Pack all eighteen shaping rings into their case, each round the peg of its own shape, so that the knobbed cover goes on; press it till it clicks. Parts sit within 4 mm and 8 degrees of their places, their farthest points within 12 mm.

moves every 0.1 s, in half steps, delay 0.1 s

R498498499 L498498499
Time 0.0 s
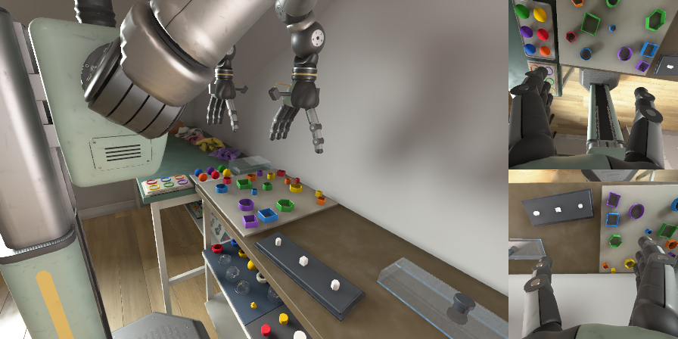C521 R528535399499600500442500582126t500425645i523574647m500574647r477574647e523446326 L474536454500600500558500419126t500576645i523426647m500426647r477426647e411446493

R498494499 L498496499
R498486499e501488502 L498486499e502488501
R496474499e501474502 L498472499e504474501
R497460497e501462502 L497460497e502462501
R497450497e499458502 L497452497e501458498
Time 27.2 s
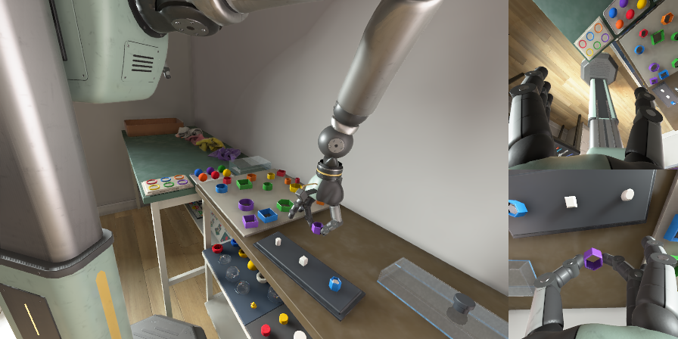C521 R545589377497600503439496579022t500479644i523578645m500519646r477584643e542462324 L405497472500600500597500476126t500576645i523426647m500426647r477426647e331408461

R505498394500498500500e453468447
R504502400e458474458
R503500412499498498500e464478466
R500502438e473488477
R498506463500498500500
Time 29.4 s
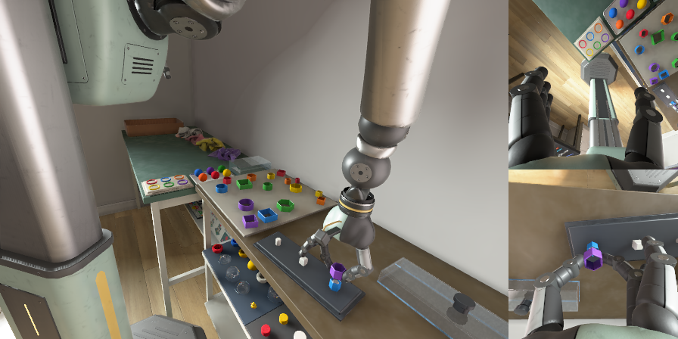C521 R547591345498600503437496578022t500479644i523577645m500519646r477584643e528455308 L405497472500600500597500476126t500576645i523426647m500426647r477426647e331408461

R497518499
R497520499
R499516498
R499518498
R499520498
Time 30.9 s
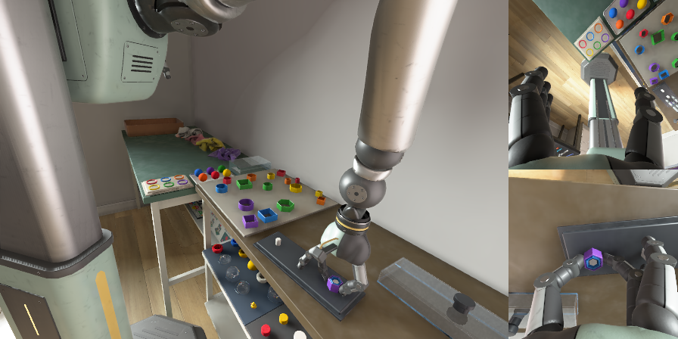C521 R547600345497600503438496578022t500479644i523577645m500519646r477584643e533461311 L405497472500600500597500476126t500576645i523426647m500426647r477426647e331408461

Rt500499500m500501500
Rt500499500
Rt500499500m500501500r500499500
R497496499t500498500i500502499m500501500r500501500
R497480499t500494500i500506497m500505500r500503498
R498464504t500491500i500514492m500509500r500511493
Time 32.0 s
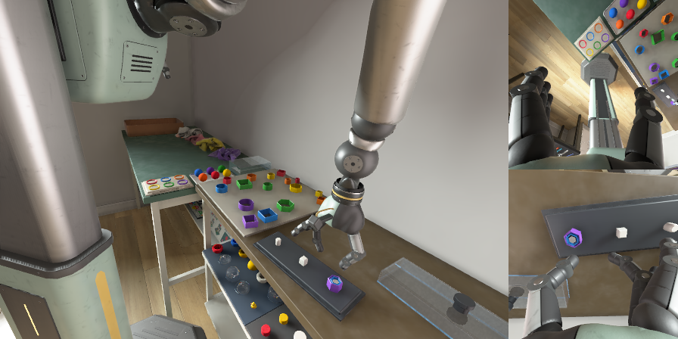C521 R546590356497600503439496579045t500468645i523596634m500531647r477595636e533457312 L404497472500600500597500476126t500576645i523426647m500426647r477426647e331408461

R488494613500504500500i500504497r500504497
R484496611501504497500r500504497
R477496611502504499500r500504496
R472498607500504500500
R470498608500504500500
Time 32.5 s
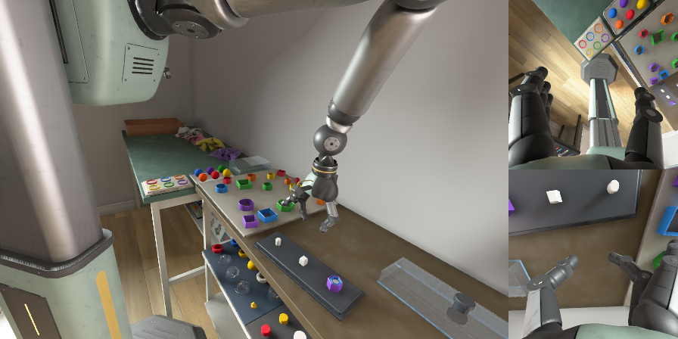C521 R543589389498600503442496582046t500467645i523603629m500531647r477600631e546465329 L405497472500600500597500476126t500576645i523426647m500426647r477426647e331408461

R466498606500504500500
R461498604500504500500r500501499
R455498603502504499500
R450498599502504499500e518514615
R445498595500504500500e509508620
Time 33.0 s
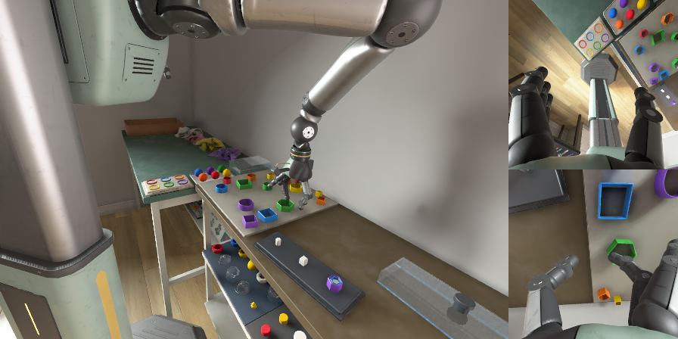C521 R533589417498600503446496584046t500467645i523602629m500531647r477602629e555471357 L405497472500600500597500476126t500576645i523426647m500426647r477426647e331408460

R443498596500504500500
R436500592500504500500
R434498589500504500500
R428496587503504501500
R426498581500504500500e469512606
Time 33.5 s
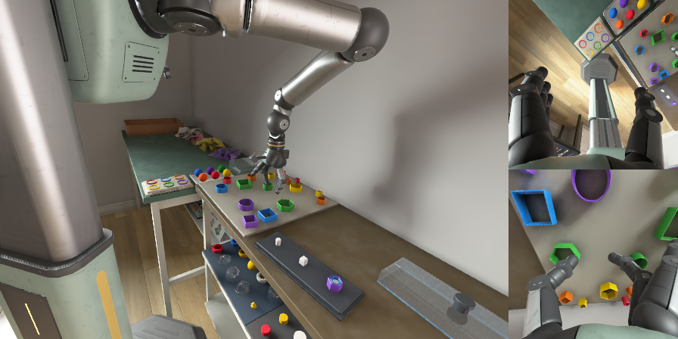C521 R517589443498600502449497586046t500467645i523602629m500531647r477602629e555475389 L405497472500600500597500476126t500576645i523426647m500426647r477426647e331408461

R422498577500504500500e460510607
R417498578500504500500e454512602
R415498575500504500500e446514597
R413498568500504500500e442512590
R411500565502504499500e436514585
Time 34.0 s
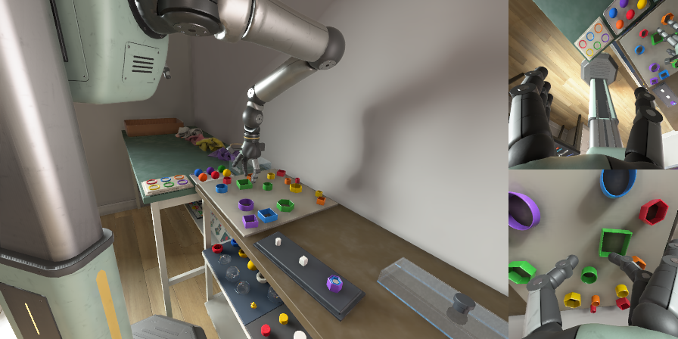C521 R496589464499600502452498588046t500467645i523602629m500531647r477602629e543478417 L405497472500600500597500476126t500576645i523426647m500426647r477426647e331408461

R412502562502504499500e431518578
R418506551500504500500e434516567
R432508539501504502500
R455512527501504502500
R477516513500504500500
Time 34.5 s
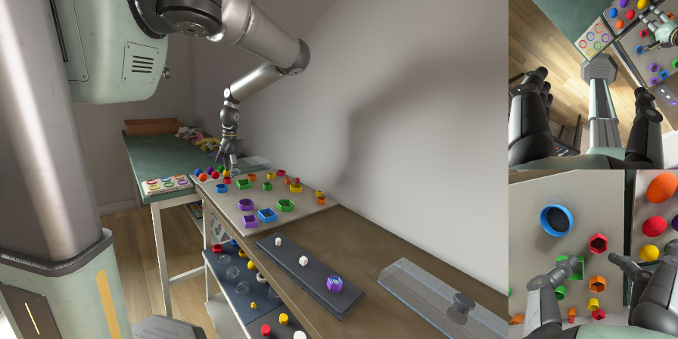C521 R475591479499600502456497590046t500467645i523602629m500531647r477602629e526482436 L404497472500600500597500476126t500576645i523426647m500426647r477426647e331408461

R491512504
hold
hold
hold
hold
hold
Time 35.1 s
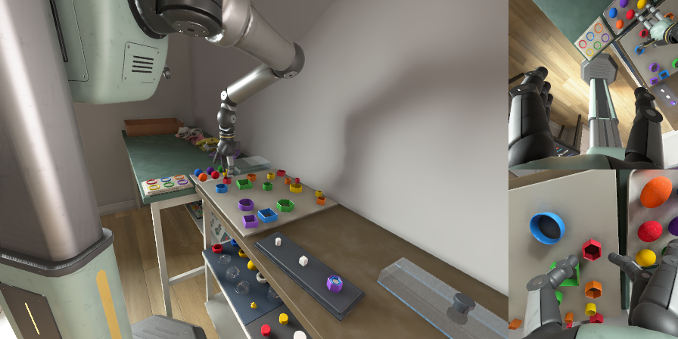C521 R473593480499600502457498590046t500467645i523602629m500531647r477602629e523484438 L404497472500600500597500476126t500576645i523426647m500426647r477426647e331408461

hold
R501498497
hold
R501498497
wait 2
R501516497
R501534497500502500500
R501536497
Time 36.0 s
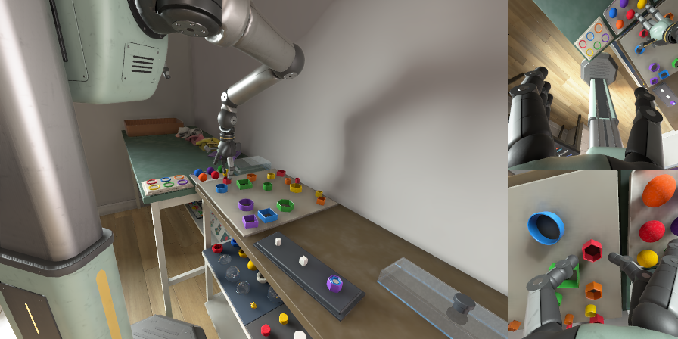C521 R474596480499600502457498590046t500467645i523602629m500531647r477602629e523485438 L404497472500600500597500476126t500576645i523426647m500426647r477426647e331408461

R501528497
R499516498503500501500
hold
hold
hold
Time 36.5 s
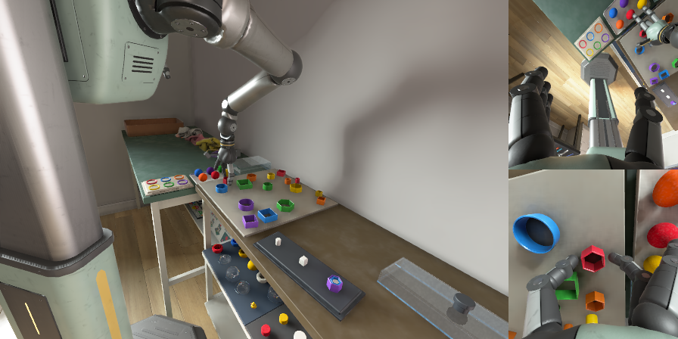C521 R474601480499600503458497591046t500467645i523602629m500531647r477602629e522489438 L404497472500600500597500476126t500576645i523426647m500426647r477426647e331408461

hold
Rt500503500m500497500
Rt500507500m500493500
Rm500495500
Rm500495500
Rt500505500m500495500
Rt500501500m500498500
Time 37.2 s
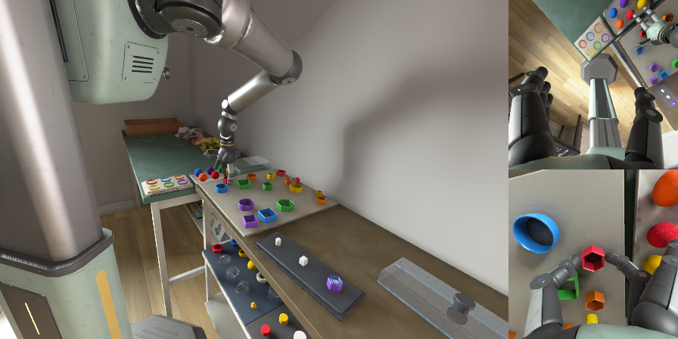C521 R474601480499600503458497591034t500473645i523602629m500525647r477602629e522489438 L404497472500600500597500476126t500576645i523426647m500426647r477426647e331408461

Rt500504499i500498502m500493498r500498502
Rt500507498i500495505m500488496r500495504
R501488497t500508498i500494505m500487496r500494505
R501470497t500509498i500493505r500494505
R511456491i500494505r500494505
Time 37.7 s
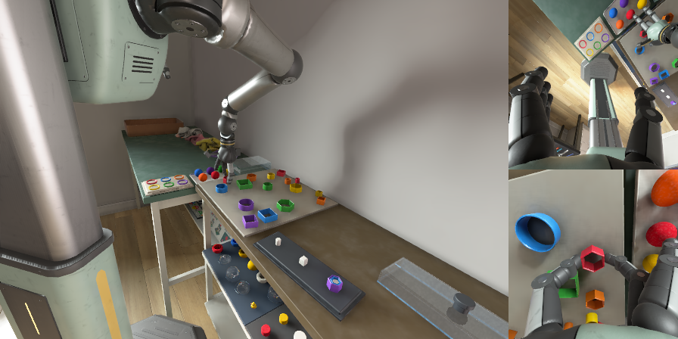C521 R474600480499600503458497591030t500475645i523598633m500522646r477599632e522489438 L404497472500600500597500476126t500576645i523426647m500426647r477426647e331408461

R529456479500496500500i500493505r500493505
R555462464i500493504r500493504e548466467
R576472448500496500500i500494504r500493504
R587482436500496500500i500494504r500493504
R588490430497496499500i500493504r500493504
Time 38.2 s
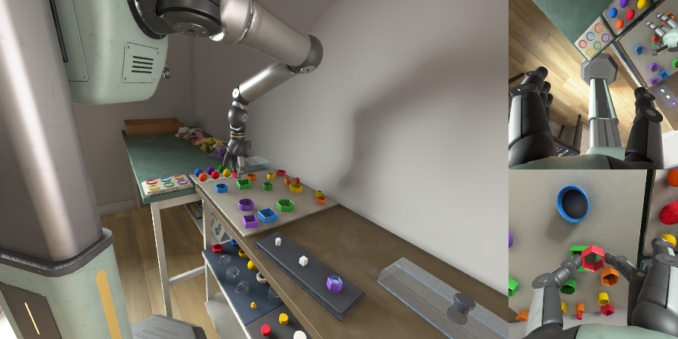C521 R485590473499600503456496590029t500476645i523588640m500522646r477589639e533481429 L404497472500600500597500476126t500576645i523426647m500426647r477426647e331408461

R587494429497496499500i500496502r500494503
R583496427500496500500r500494503e551484414
R580498422500496500500i500498501r500495503e546482410
R576498419499496498500e542484406
R572498417499496498500e535488401
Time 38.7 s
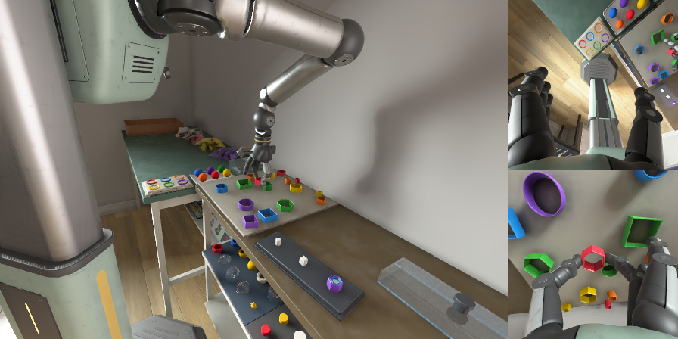C521 R510589451498600503452497588029t500476645i523582643m500522646r477579644e550476405 L405497472500600500597500476126t500576645i523426647m500426647r477426647e331408461

R569500412499496498500e529488398
R565500410500496500500e521486396
R561498407500496500500
R557498404500496500500
R552498400499496498500
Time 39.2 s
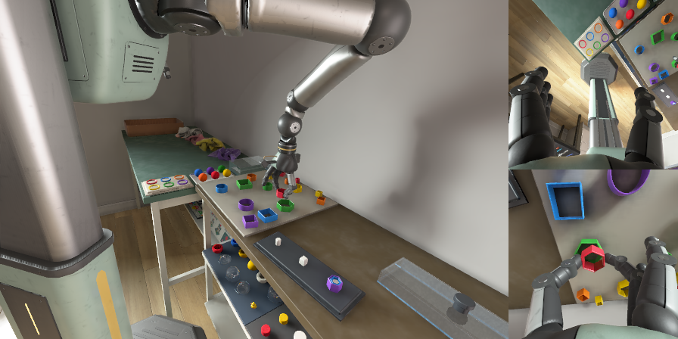C521 R527589430498600503449497586029t500476645i523581644m500522646r477578645e556473376 L405497472500600500597500476126t500576645i523426647m500426647r477426647e331408461

R546498398499496498500
R543498398499496498500
R538498394499496498500
R534498394500496500500e466484396
R529498390498496501500e462484401
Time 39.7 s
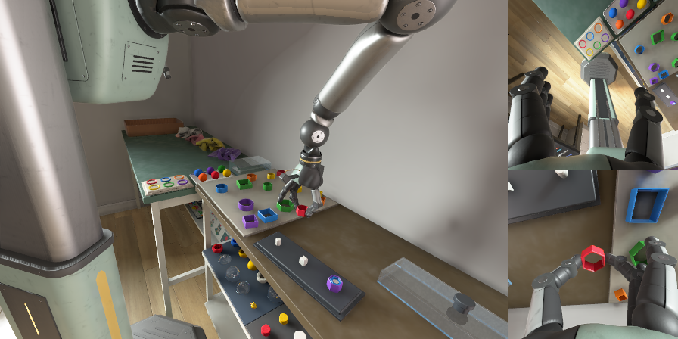C521 R540589400499600502445497584029t500476645i523581644m500522646r477578645e553468345 L405497472500600500597500476126t500576645i523426647m500426647r477426647e331408461

R524498391500496500500e459480407
R519498390499496498500e455474420
R515498388499496498500e452474426
R511498388500496500500e447472430
R508498387500496500500e449468440
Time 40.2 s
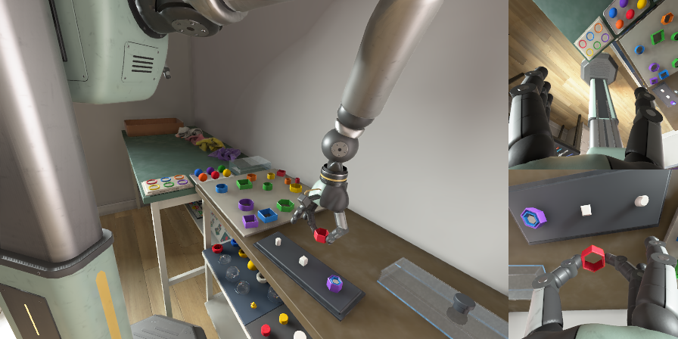C521 R546589373498600502442498582029t500476645i523581644m500522646r477578645e540462321 L405497472500600500597500476126t500576645i523426647m500426647r477426647e331408461

R503500395500496500500e455470453
R500500409500496500500e463476465
R498502435500496500500e472488475
R498506461499496498500
R497508481
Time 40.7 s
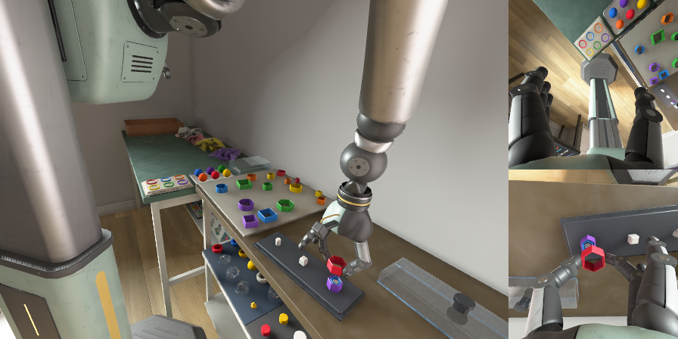C521 R547590347498600502439497579029t500476645i523581644m500522646r477578645e529455308 L405497472500600500597500476126t500576645i523426647m500426647r477426647e331408461

R497504492498498501500
R498502497
R499500498500500500500
hold
hold
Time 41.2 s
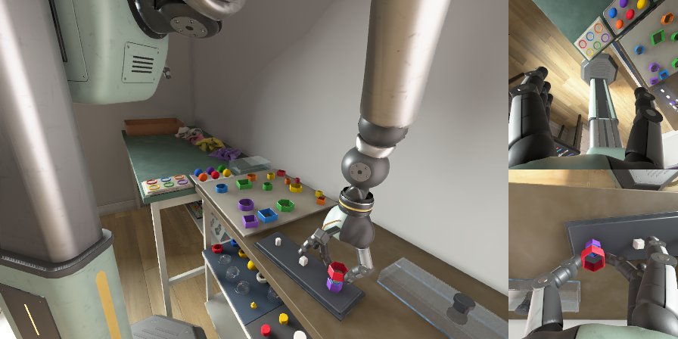C521 R547591346498600502438497579029t500476645i523581644m500522646r477578645e529456308 L405497472500600500597500476126t500576645i523426647m500426647r477426647e331408461

R496498498
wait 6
R497498499
hold
hold
R496510501
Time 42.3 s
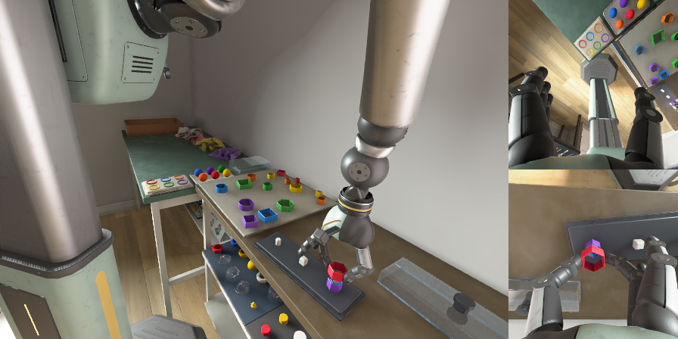C521 R547591346498600502438497579029t500476645i523581644m500522646r477578645e528456308 L405497472500600500597500476126t500576645i523426647m500426647r477426647e331408461

R496518501501500497500
R497520499
R499516498
R499518498
R501520497500498500500
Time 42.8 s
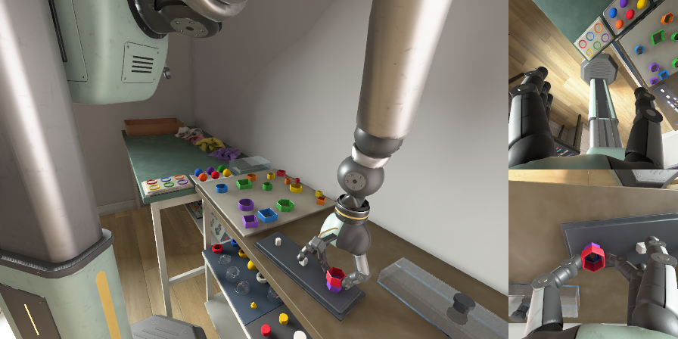C521 R546596346499600502438498579029t500476645i523581644m500522646r477578645e530458309 L405497472500600500597500476126t500576645i523426647m500426647r477426647e331408461

R501522497e509520506
R499520498e504522502
R497512499e505514504
Re501504502
hold
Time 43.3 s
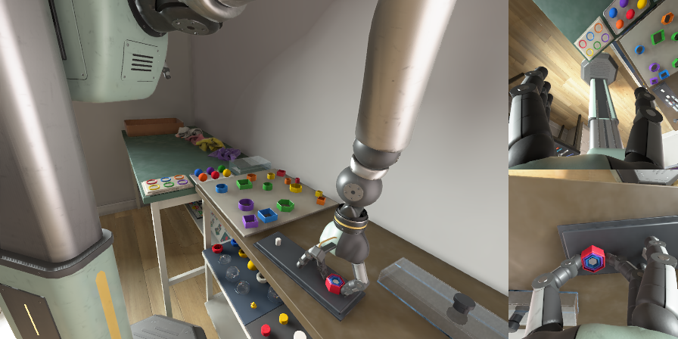C521 R547600346499600502438498578029t500476645i523581644m500522646r477578645e532462311 L405497472500600500597500476126t500576645i523426647m500426647r477426647e331408461

hold
R499502498
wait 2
R499500498t500504499m500494499
Rt500501500m500499500
Rt500499500m500501500
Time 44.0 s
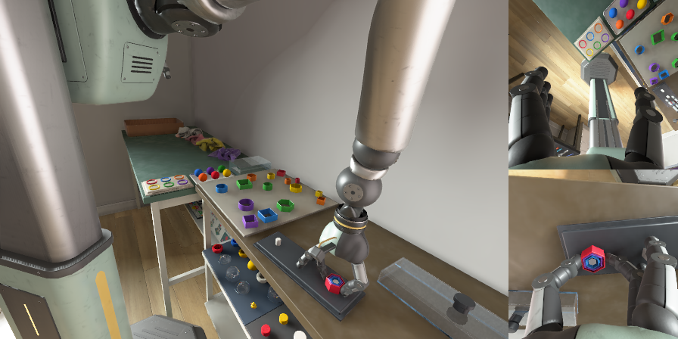C521 R547600346499600502437498578030t500475645i523581644m500523646r477578645e532462311 L405497472500600500597500476126t500576645i523426647m500426647r477426647e331408461

hold
Rt500498500m500500499
R496496498t500497500
R496482498t500493500i500501499m500504500r500502499
R497464502t500489500i500511493m500509500r500513493
R497456521500502500500i500514492r500517490
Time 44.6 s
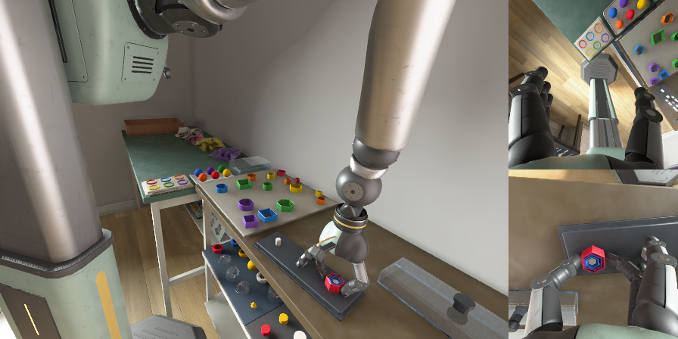C521 R547599346499600502438498578035t500473645i523581644m500525646r477578645e531461310 L405497472500600500597500476126t500576645i523426647m500426647r477426647e331408461

R496458545500506500500t500494500i500515490r500517489
R494466575500506500500i500512491r500512491
R493478595500506500500i500508493m500502501r500509493e533516533
R491488606502506499500m500501501e541528545
R488492606i500503498r500503497e549530557
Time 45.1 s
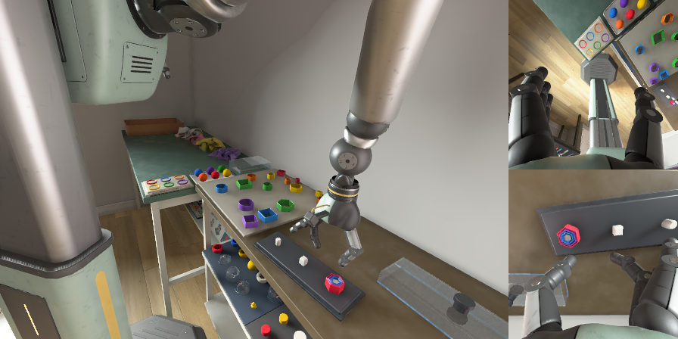C521 R546590361499600502441498581052t500464645i523599632m500534646r477599632e535459314 L405497472500600500597500476126t500576645i523426647m500426647r477426647e331408461

R483494606500504500500r500501499e552532569
R482496605500506500500
R478500605501506502500
R477498603500506500500
R476498602500506500500
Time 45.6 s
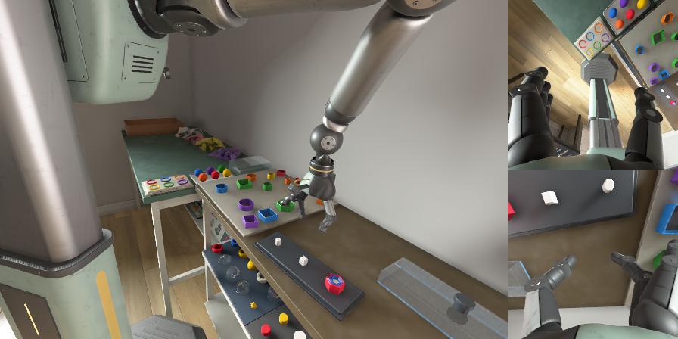C521 R543589387499600502444498583053t500464645i523602629m500535647r477602629e548467333 L405497472500600500597500476126t500576645i523426647m500426647r477426647e331408461

R474498603502506499500
R469498603502504499500
R467498603501504502500
R466498601501506502500
R463498598500506500500e504508612
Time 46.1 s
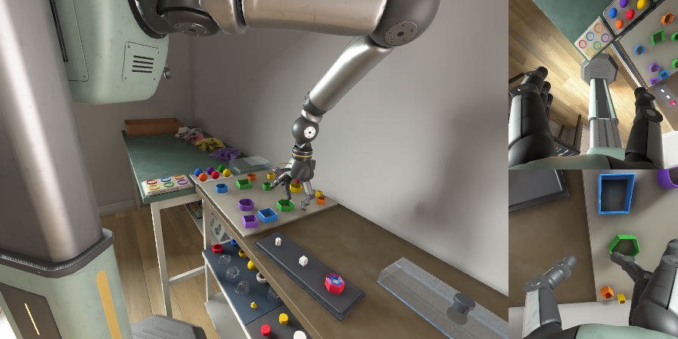C521 R536589415499600502448498586053t500464645i523602629m500535647r477603629e556471362 L405497472500600500597500476126t500576645i523426647m500426647r477426647e331408461

R461498597500504500500e496504615
R458496601502504499500
R455496596502506499500
R455498596500506500500
R453498593500506500500
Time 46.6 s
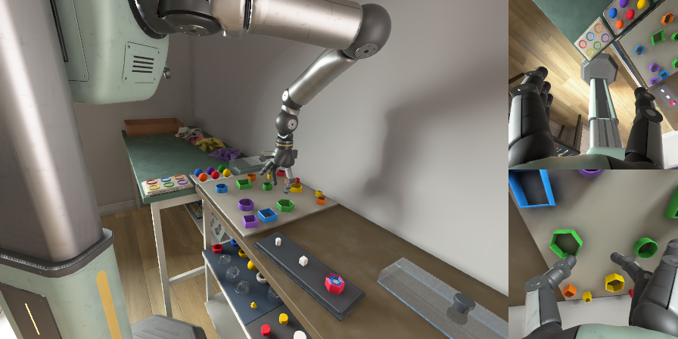C521 R525589445499600502453498589053t500464645i523602629m500535647r477603629e554474391 L405497472500600500597500476126t500576645i523426647m500426647r477426647e331408461

R450498592503506501500
R447498592e457506592
R446498593500504500500
R445498591500506500500
R444502586500506500500
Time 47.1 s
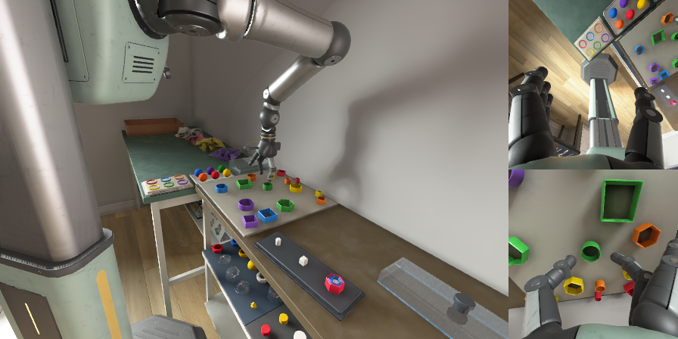C521 R513589471499600502458498591053t500464645i523602629m500535647r477603629e544476417 L405497472500600500597500476126t500576645i523426647m500426647r477426647e331408461

R448506574500506500500
R457508559
R472512537503504501500
R484516520503506501500
R494512506
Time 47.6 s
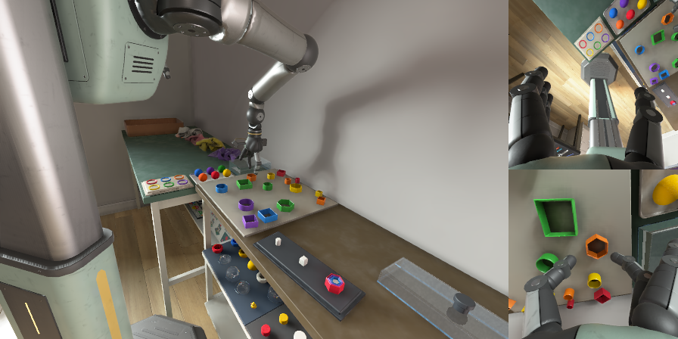C521 R501591490499600502462498593053t500464645i523602629m500535647r477603629e530480433 L404497472500600500597500476126t500576645i523426647m500426647r477426647e331408461

hold
hold
R499498498
hold
hold
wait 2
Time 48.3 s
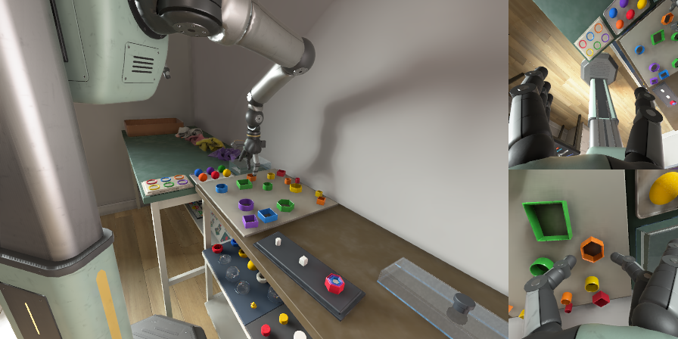C521 R500593491499600503464497593053t500464645i523602629m500535647r477603629e529482434 L404497472500600500597500476126t500576645i523426647m500426647r477426647e331408461

hold
R501498497
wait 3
R499516498
R499532498499500498500
R499536496
R499528498e485512510
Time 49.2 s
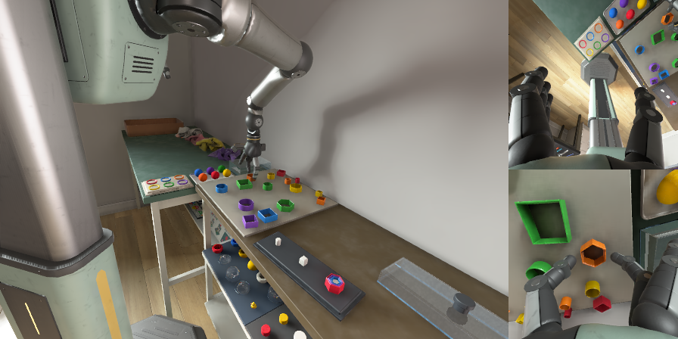C521 R500598491500600502464498593053t500464645i523602629m500535647r477603629e528484434 L405497472500600500597500476126t500576645i523426647m500426647r477426647e331408461

R499516498
hold
Ri500500499
hold
Ri500500499
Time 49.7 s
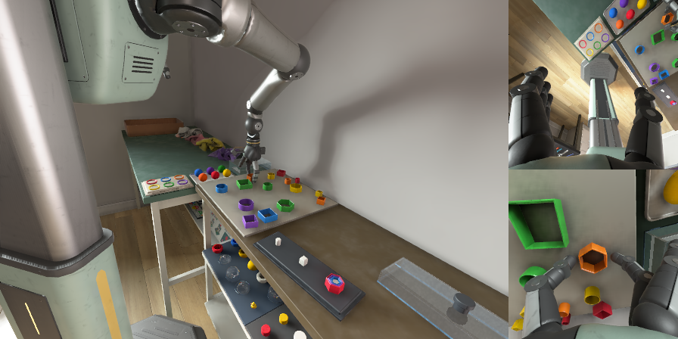C521 R501601491500600502464498593053t500464645i523603629m500535647r477603629e526485435 L404497472500600500597500476126t500576645i523426647m500426647r477426647e331408461

Ri500499501
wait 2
Rt500503501i500500501m500496500
Rt500507501m500495500
Rt500505500m500495500
Rt500505500m500495500
